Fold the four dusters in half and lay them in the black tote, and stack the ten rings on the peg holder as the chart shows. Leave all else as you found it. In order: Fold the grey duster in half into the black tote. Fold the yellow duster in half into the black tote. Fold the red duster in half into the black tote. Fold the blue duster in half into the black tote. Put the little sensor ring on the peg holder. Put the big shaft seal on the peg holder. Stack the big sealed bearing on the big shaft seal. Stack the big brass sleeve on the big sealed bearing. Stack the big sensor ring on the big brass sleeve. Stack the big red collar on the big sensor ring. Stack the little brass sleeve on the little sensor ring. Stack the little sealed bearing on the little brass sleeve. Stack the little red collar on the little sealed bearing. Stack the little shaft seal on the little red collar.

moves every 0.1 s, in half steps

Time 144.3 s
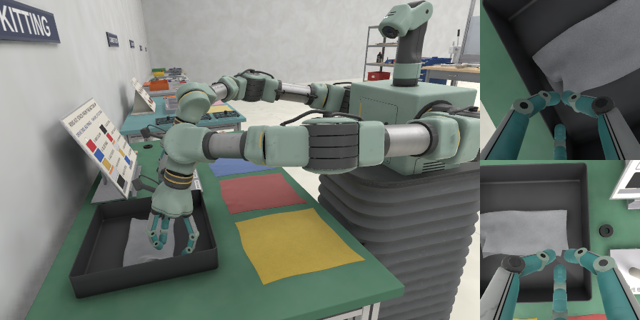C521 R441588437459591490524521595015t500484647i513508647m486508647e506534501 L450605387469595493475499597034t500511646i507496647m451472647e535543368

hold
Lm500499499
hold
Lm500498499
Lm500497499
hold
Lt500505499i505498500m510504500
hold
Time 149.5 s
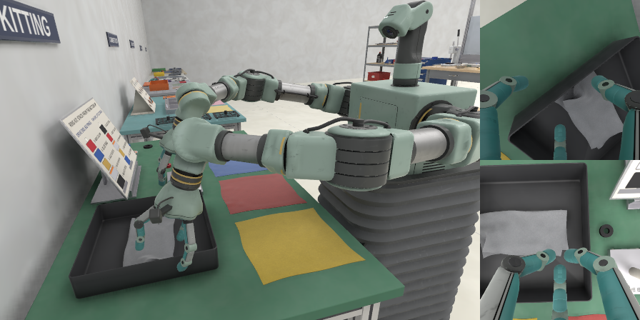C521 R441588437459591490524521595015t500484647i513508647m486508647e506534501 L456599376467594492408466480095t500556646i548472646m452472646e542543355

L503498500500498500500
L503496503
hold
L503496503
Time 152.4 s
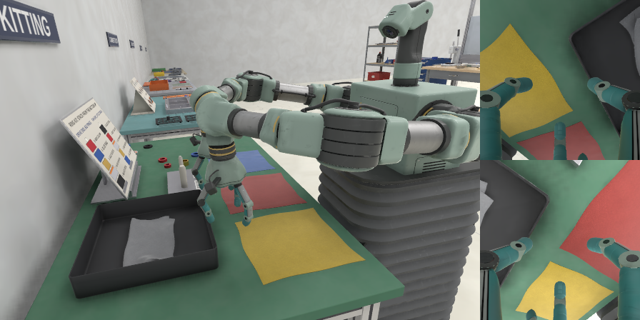C521 R478597448507600503595493529083t500450647i543525647m457525647e505536511 L489597405507600502403507477084t500550647i543475647m456475646e540538360

R519506507502512493500 L519504513502500493500
R511502504
L505498503
R503498500500502500500
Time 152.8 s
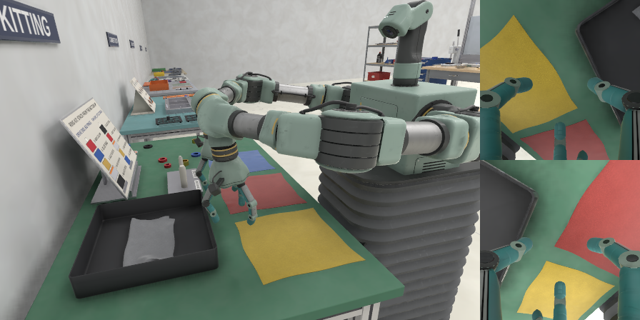C521 R481598449510599503597490524083t500450647i543525647m457525647e505537512 L491598406510599502403510477084t500550647i543475647m456475646e540538360

hold
hold
hold
B494502500
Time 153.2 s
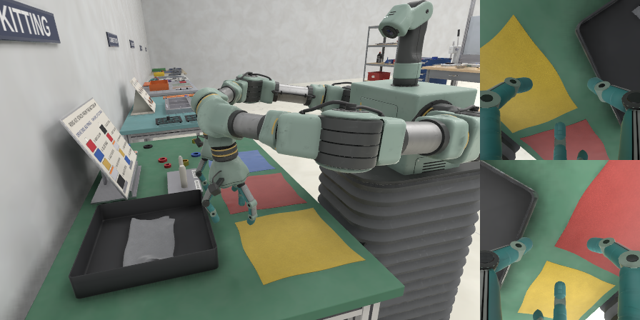C521 R481598449510599503597490523083t500450647i543525647m457525647e505537512 L491598406510599502403510477084t500550647i543475647m456475646e540538360

B484506501
B472511501
B462515501
R514492498 B453519502
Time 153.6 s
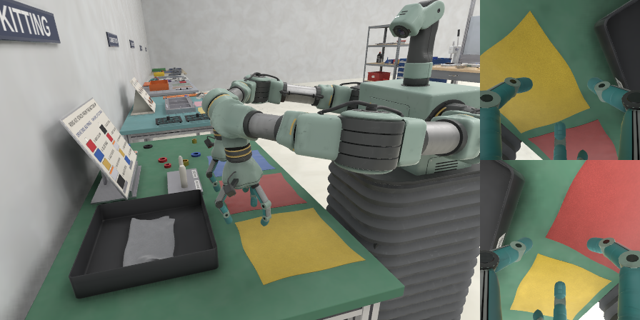C521 R491598447510599503597489523083t500450647i543525647m457525647e516537510 L502598405510599502403511477084t500550647i543475647m456475646e552538358

B446521502
B442523502
B440524502
B440523502
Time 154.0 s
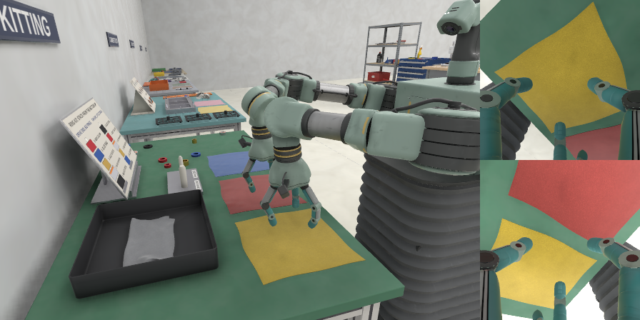C521 R518598442510599503597490524083t500450647i543525647m457525647e542537505 L529598400510599503403510476084t500550647i543475647m456475646e578538354

B442522502
B447521502
B454518502
B463514502
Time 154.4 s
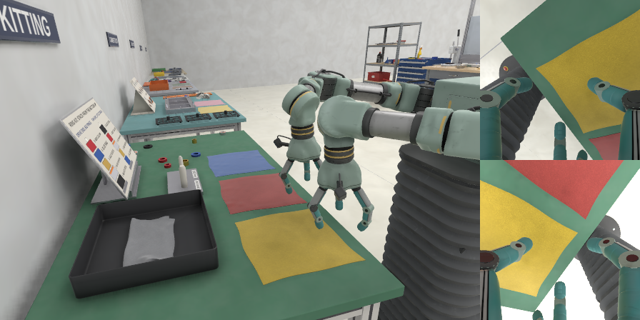C521 R543598438510599503596490525083t500450647i543525647m457525647e566537501 L554598395510600503404510476084t500550647i543475647m456475646e603538350

B473511501
B484507500
hold
hold
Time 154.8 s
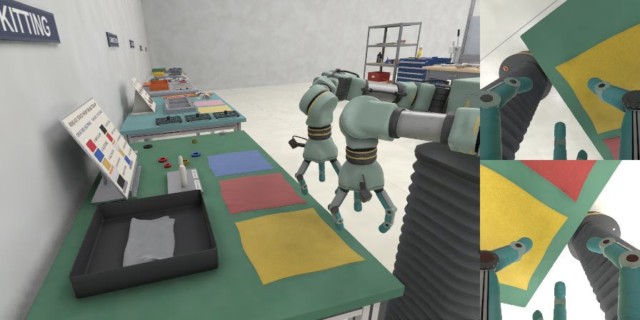C521 R551598436510599503596490525083t500450647i543525647m457525647e574537499 L562598394510599503404510475084t500550647i543475647m456475646e611538349

hold
hold
hold
hold
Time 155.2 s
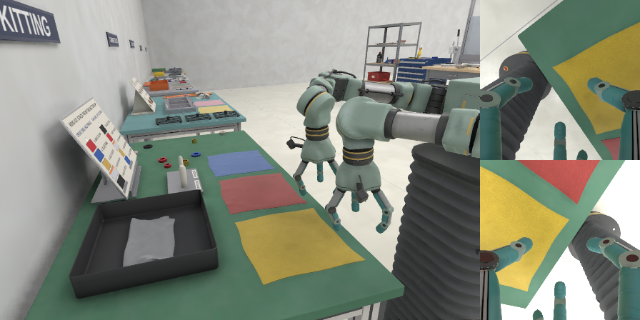C521 R551598437510599503596490525083t500450647i543525647m457525647e574537500 L561598394510599503404510475084t500550647i543475647m456475646e611538349

hold
hold
hold
hold
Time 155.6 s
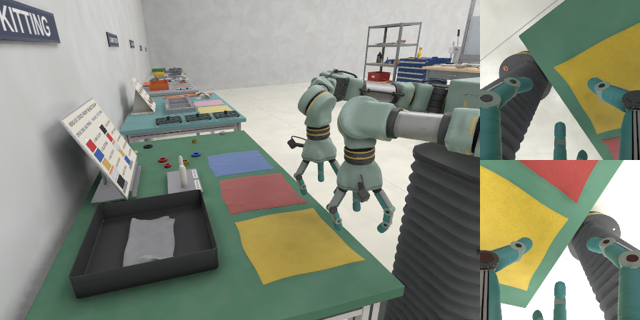C521 R551598437510599503596490525083t500450647i543525647m457525647e574537500 L562598394510599503404510475084t500550647i543475647m456475646e611538349

hold
R504502502 L504502502
R505510503 L505510503
R505522506 L508522506
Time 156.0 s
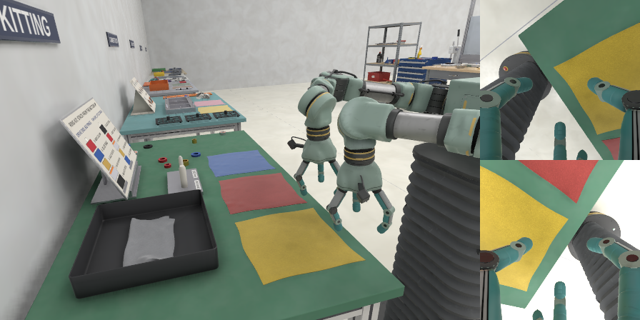C521 R551599437510599503596490525083t500450647i543525647m457525647e574538500 L562599394510599503404510475084t500550647i543475647m456475646e611539349

R507530508500502500500 L509530508
R508538509 L511538509500502500500
R509542511 L509544511
R509544511 L511544509
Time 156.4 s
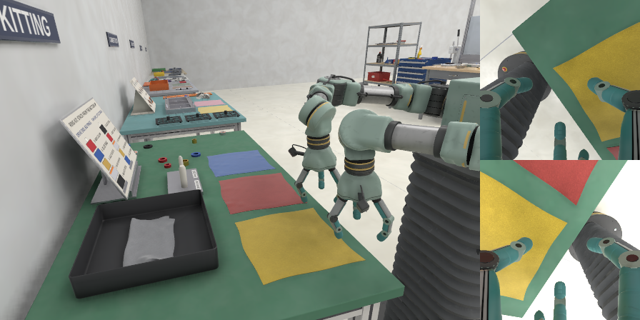C521 R552606438510599503597489524083t500450647i543525647m457525647e573542502 L563606396510599503403510476084t500550647i543475647m456475646e611543348

R508540509 L511542509
R508536506498502501500 L509534508500502500500
R507528505 L507530505
R505522503 L504522505
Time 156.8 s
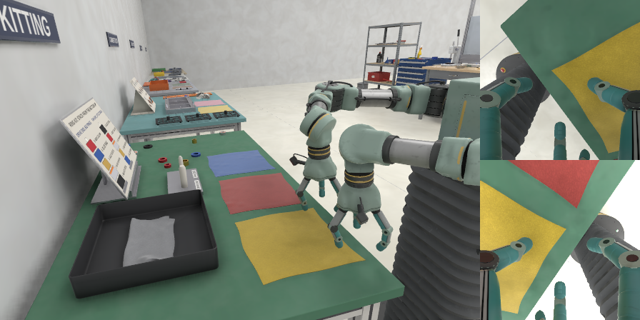C521 R553613440510599502597490523083t500450647i543525647m457525647e573547504 L564613397510599502403510477084t500550647i543475647m456475646e610548348

R504514502 L504516502
R503508500 L503508500
R503504500 L503504500
R503502500
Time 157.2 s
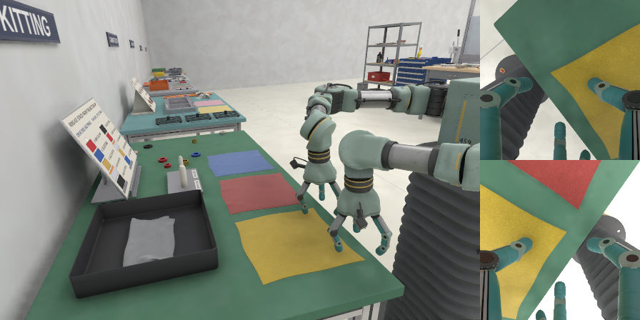C521 R553616440510600502597490523083t500450647i543525647m457525647e573549504 L565616397510599502403511477084t500550647i543475647m456475646e610550348

hold
hold
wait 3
R500498500
hold
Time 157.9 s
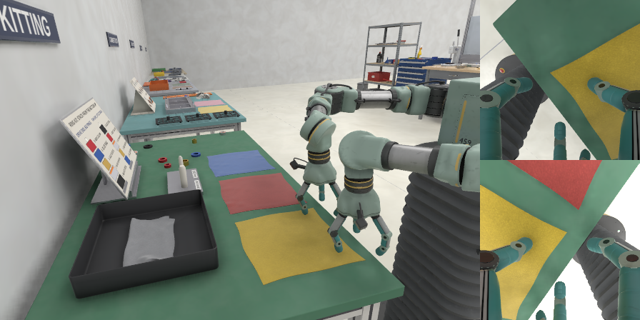C521 R553616440510600502597490523083t500450647i543525647m457525647e573549504 L565616397510599502403510477084t500550647i543475647m456475646e610550348

hold
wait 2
R503500500 L503500500
R503502500 L503502500
R503504500 L503504500
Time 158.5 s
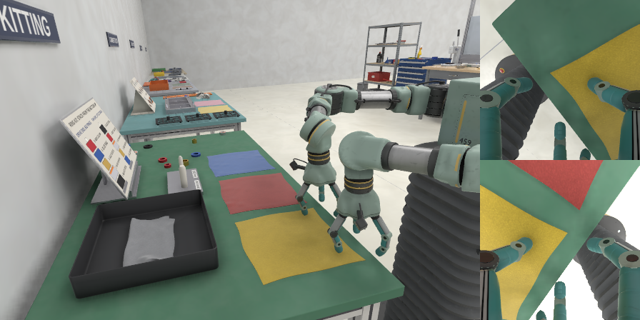C521 R553617440510600502597490523083t500450647i543525647m457525647e573549504 L565617397510599502403510477084t500550647i543475647m456475646e610550348

R503504500 L503506500
R503504500 L503506500
R503504500 L503504500
R503504500 L503504500
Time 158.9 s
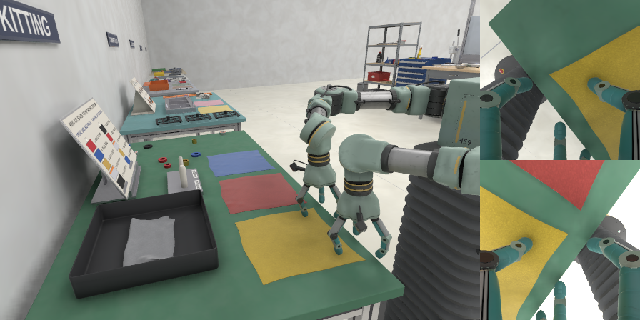C521 R553618440510600502597490523083t500450647i543525647m457525647e573550504 L565618397510599502403510477084t500550647i543475647m456475646e610551348

L503504500
R503502500
hold
Rt500500499
R501502502
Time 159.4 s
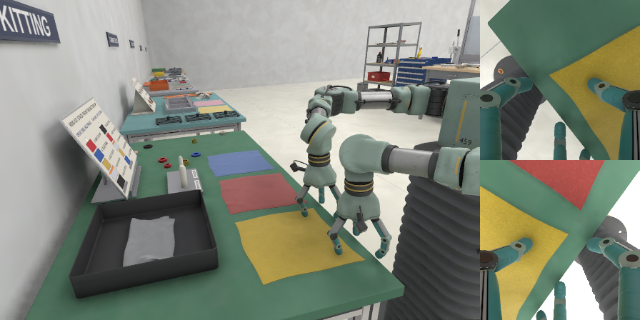C521 R553618440509600502597491523083t500450646i543525647m457525647e573550504 L565618397509600502403510477084t500550646i543475647m456475646e610551348

hold
L503502500
R504502502 L504502502
R507502502 L507504502
R510502502500500497500t500499501 L510504502t500501501
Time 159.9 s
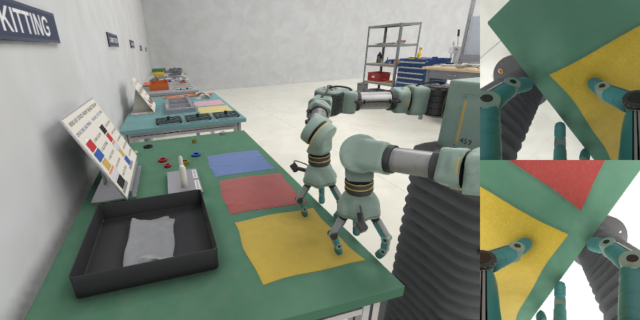C521 R553618440509600502597491523084t500449646i543525647m457525647e573550504 L565618398509600502403509477084t500551646i543475647m456475646e610551348

R514504504t500500501 L513504502
R518504505 L517504504
R521504506 L520504504t500498500
R524504506t500505501 L522504504t500496500
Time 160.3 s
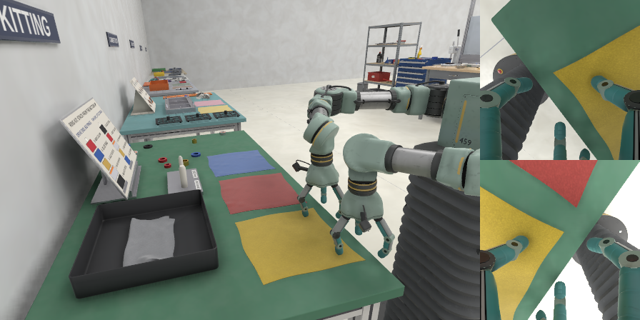C521 R555618440508600502597491523087t500444647i543525647m457525647e573550505 L567618398508600502403509477088t500556647i543475647m456475646e611551347

R527504506t500507501 L524504506t500493500
R527504506t500509500 L524504506t500492500
R525504507t500510500 L524504506t500491500
R525504507t500510500 L524502506t500490500
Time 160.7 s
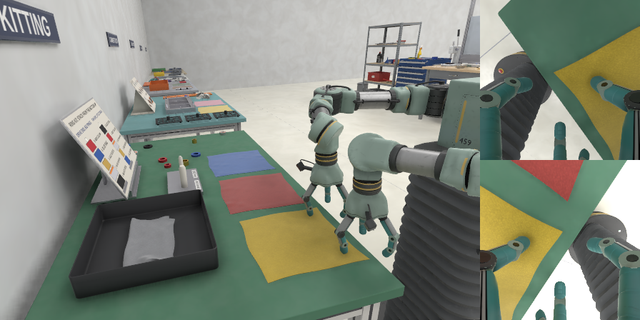C521 R558618441508600502597492523085t500447647i543525647m457525647e573551507 L570618399508600502403508477087t500554647i543475647m456475646e612551346

R525504507t500510500 L525504505t500490500
R525504507 L524504506
R525504507t500508499 L524504506
R525504507 L524504506t500492499
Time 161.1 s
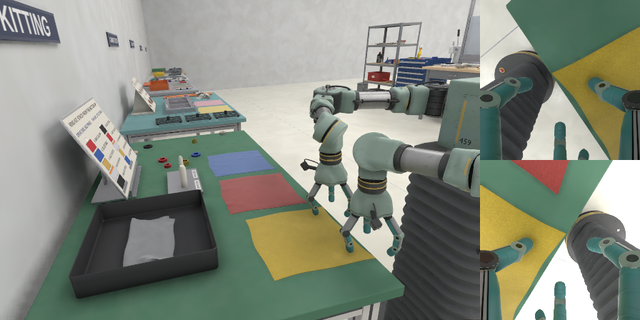C521 R562618442509600502597491523083t500451647i543525647m457525647e573551509 L573618399508600502403509477085t500551647i543475647m456475646e612552344

R524504506 L524504506
R522504507 L524504506t500493500
R524504506 L524502506
R525504507t500504500 L524502506
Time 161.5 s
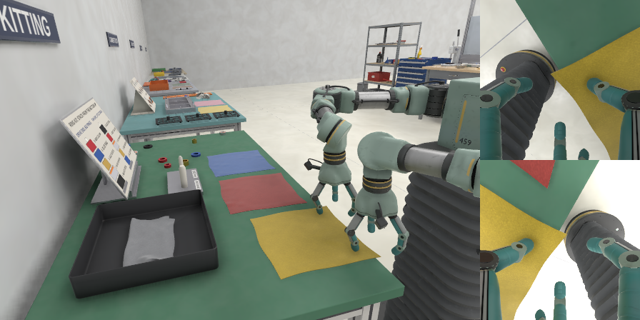C521 R565618442509600502597491523082t500452646i543525647m457525647e573551510 L576618400508600502403509477083t500549647i543475647m456475646e613552343

R525504507t500504500 L524504506
R522504507t500503500 L521504503t500495500
R519504507 L520504504
R515504505 L517504504
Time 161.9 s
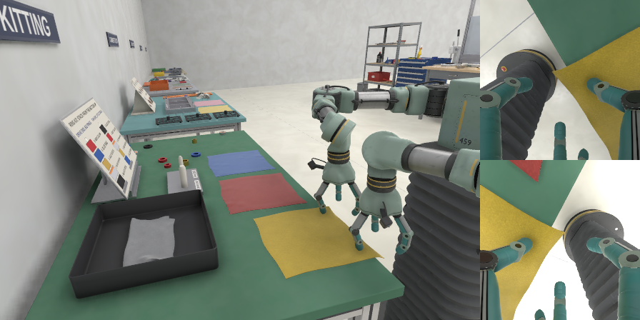C521 R567618443508600502597491523083t500450646i543525647m457525647e573551511 L578618401508600502403509477084t500549647i543475647m456475646e614552342

R514504504 L515504502t500495500
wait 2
R508504503 Lt500495500
hold
Rt500505501
Lt500496499
R508504503
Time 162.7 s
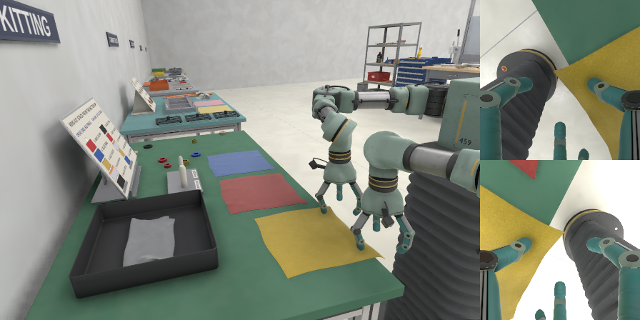C521 R568618443508600501597491523084t500449647i543525647m457525647e573551511 L579618401508600502403509477084t500550647i543475647m456475646e614552342

R511506504 L510504502
R512504505t500506500 L513502502
R515504505 L513504502t500495500
R515504505 L514504504
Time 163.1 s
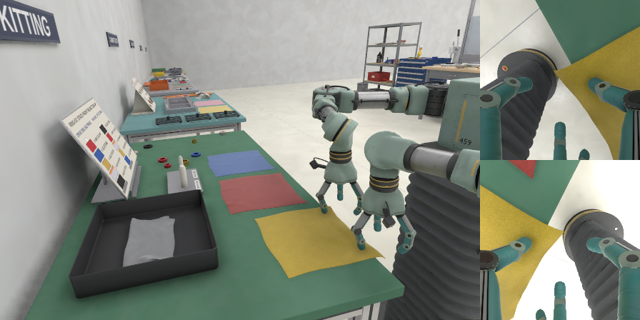C521 R569618443508600501597492523084t500449647i543525647m457525647e573551512 L580618401509600502403509477084t500551646i543475647m456475646e614552342

R515504505t500507499 L514504504
R515504505 L515504502t500494501
hold
hold
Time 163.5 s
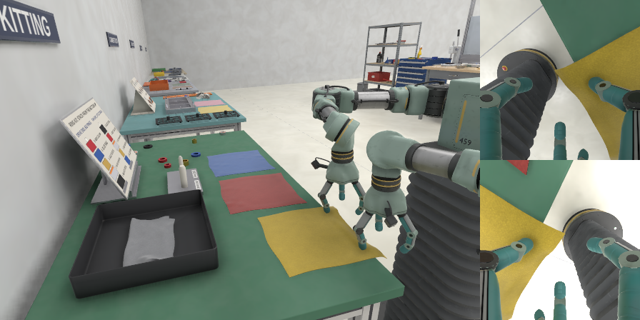C521 R570618444509600502597491523083t500451647i543525647m457525647e573551512 L581618401508600502403508477085t500552647i543475647m456475646e614552341

L510504502
Rt500504500
Lt500492500
Rt500503500
hold
R507500502502500499500 L508502501500500497500t500492499
R507498502501500502500t500503500 L508500501500500500500
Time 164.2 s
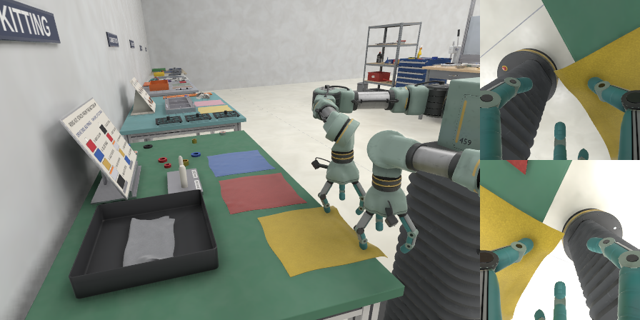C521 R570618444509600502597491523083t500451646i543525647m457525647e573551512 L581618402508600502403508477084t500550647i543475647m456475646e614552341

R507498502501500507500 L507498499497500505500
R506496500498500513500t500501500 L503496500496500511500
R503496500494500521500t500498500 L501496502495500518500t500501500
R500498500493500525500t500497500 L501500502494500524500t500505500
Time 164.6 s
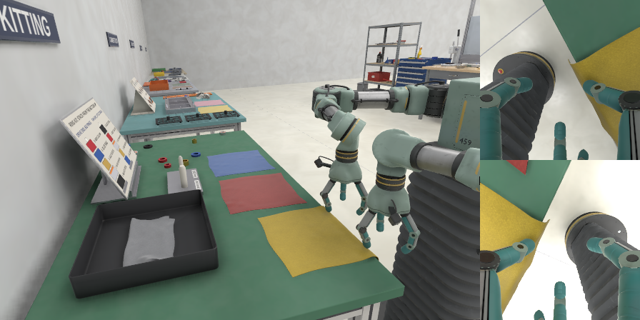C521 R571618444501600501597499523081t500453646i543525647m457525647e574551513 L582618401502600500403502477080t500544646i543475647m456475646e615552341

R498504501492500531500t500497500 L502506499492500531500t500506500
R498510501492500533500 L499510498492500533500
R499514498493500535500 L499514498492500536500
R499514498493500535500 L500514500491500535500
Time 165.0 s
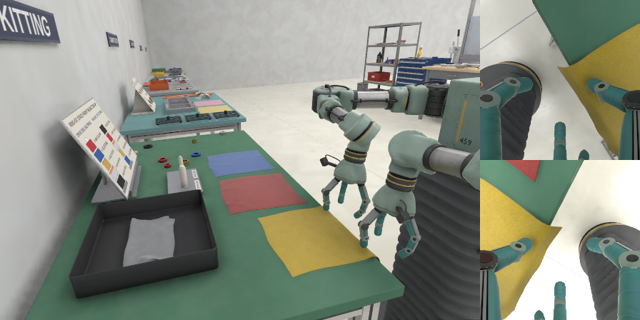C521 R569620444480598496595520523083t500450646i543525647m457525647e574551515 L581620401481598495405481477084t500549646i543475647m456475646e616553339

R499514498491500535500 L500516500491500535500
R497514500491500535500 L498516501491500535500
R497516500491500535500 L498516501492500536500
R499514498492500533500e496506483 L498514501493500535500
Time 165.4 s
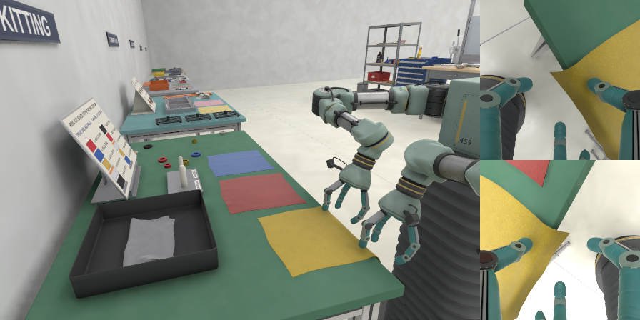C521 R568623443459591491588542521083t500450646i543525647m457525647e574553514 L579623401460591489412458479084t500550646i543475647m456475646e615554340

R499512496492500531500e496474469 L498512501494502529500e483474523
R500508494493500525500e497430444 L498508504494502524500e473426545
R504508489494498521500e504378401 L498506510496502522500e459372586
R503506497496500517500e524344360 L500506506497500518500e458344635
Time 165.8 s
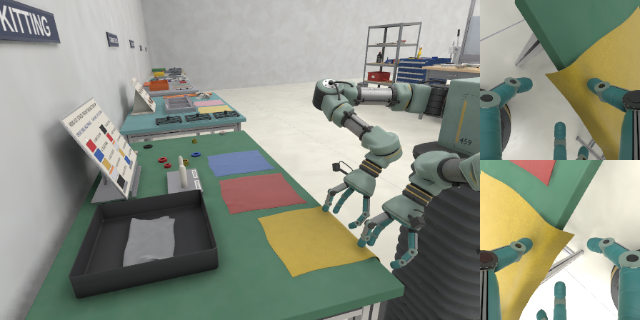C521 R567625442444582486580557519083t500450646i543525647m457525647e573542504 L578626402444582487420443481084t500550646i543475647m456475646e611543348

R496502501499502514500e549340328 L497504497496498514500e466334683
R492498509501504510500e549388367 L498498486495496507500e484380652
Re530448431 Le497442582
hold
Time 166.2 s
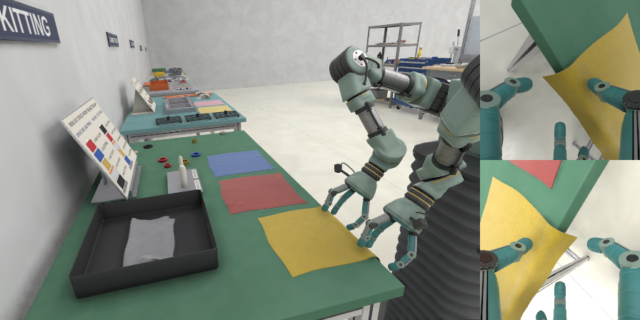C521 R566626442438577486575564518083t500450646i543525647m457525647e581520480 L578626401439578485424437482084t500550646i543475647m456475646e606520375

L500500500500498500500
R500498500
hold
hold
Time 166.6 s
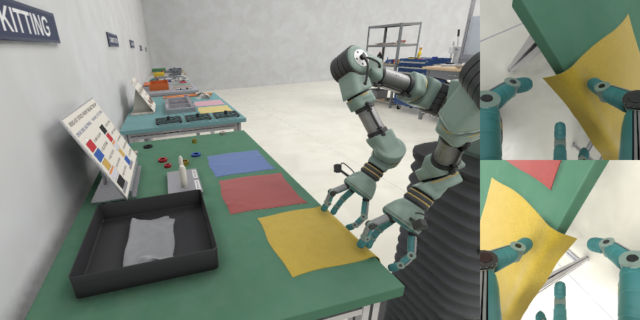C521 R566626442438577486575563518083t500450646i543525647m457525647e581520479 L577626401439578484424437482084t500550646i543475647m456475646e606520375

R503498500t500495500i505503500m495503500 Lt500505500i504498500m496497500
R502500499 L498498501
R499502496 L497500503
R498504494499500498500e494512508 L494502502i502499500
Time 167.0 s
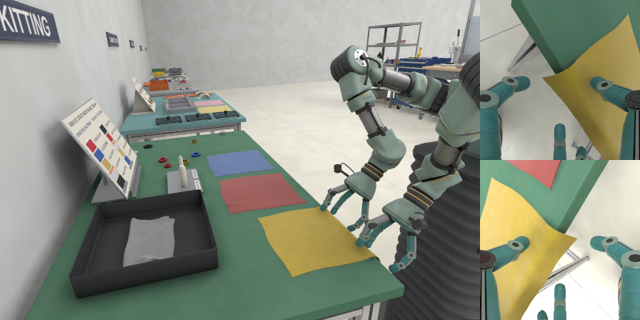C521 R566626442438577486575563518093t500446646i547527647m453527647e581520479 L577626401439578484424437482092t500554646i547473647m453473646e606520375

R495504494e489518518 L493502504
R493504495e487520522 L490502504501502502500e498514483
R490502495e489520520 L489500502e499518474
R490502495e490518522 L489500499e501520470
